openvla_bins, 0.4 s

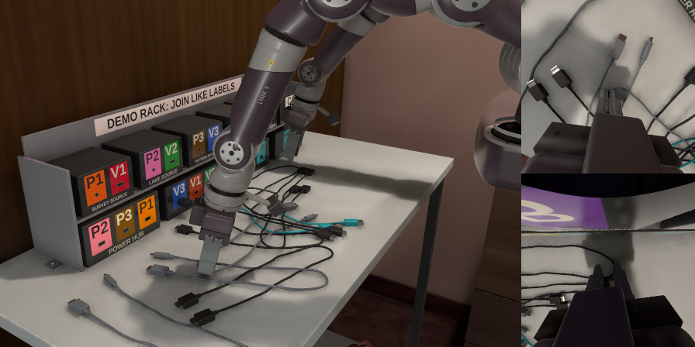R 81 -56 1323, -22 87 45, 38 -34 86, 22. L -92 157 862, -25 89 38, 4 -38 92, 3. Base. Camera 490, 1 -93 -38

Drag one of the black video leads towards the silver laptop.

129 132 140 128 128 128 60 128 128 128 128 128 128 1 128 128 128
